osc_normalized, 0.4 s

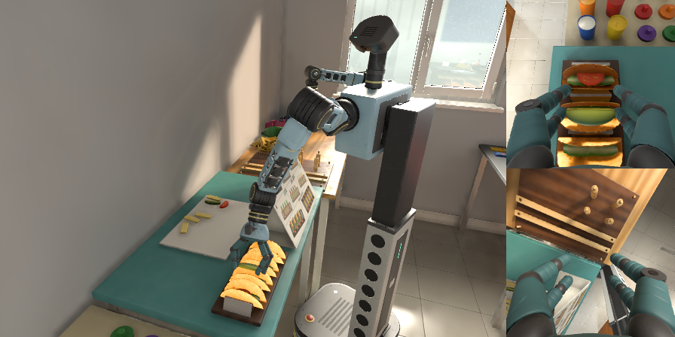R 454 -199 1147, 0 0 -100, -67 -74 0, 53, tips 19 -35 131, 19 35 131, -19 35 131, -19 -35 131. L 60 640 940, -22 49 -84, 91 41 0, 57, tips 19 39 131, 19 -34 131, -19 -43 131, -19 44 131. Base. Camera -494 1212 1629, 62 -66 -42, -72 -69 1

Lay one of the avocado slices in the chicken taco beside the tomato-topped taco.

[0.001, 0.002, 0.000, 0.000, 0.000, 0.000, 0.04, 0.000, 0.000, 0.000, 0.000, 0.000, 0.000, 0.000, 0.000, 0.000, 0.000, 0.000, 0.000, -0.001, 0.005, -0.149, 0.000, 0.000, 0.000, -0.02, 0.000, 0.000, 0.000, 0.000, 0.000, 0.000, 0.000, 0.000, 0.000, 0.000, 0.000, 0.000, 0.000, 0.000, 0.000]
